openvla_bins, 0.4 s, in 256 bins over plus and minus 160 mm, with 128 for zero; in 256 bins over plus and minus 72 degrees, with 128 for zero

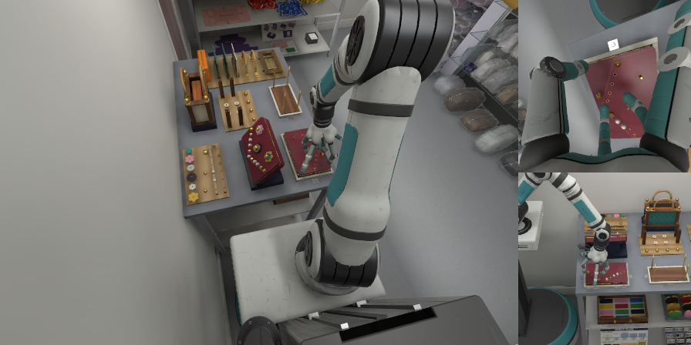R 238 -73 887, 16 64 75, -50 -60 62, 71, tips 0 -51 147, 113 -37 129, 24 32 147, -23 32 147, -111 -36 131. Base. Head -12 60. Camera 825, 0 -50 -87

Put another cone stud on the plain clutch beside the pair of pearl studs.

130 124 130 122 130 123 71 128 139 127 128 128 128 124 123 127 131 123 127 128 128 128 128 128 128 128 128
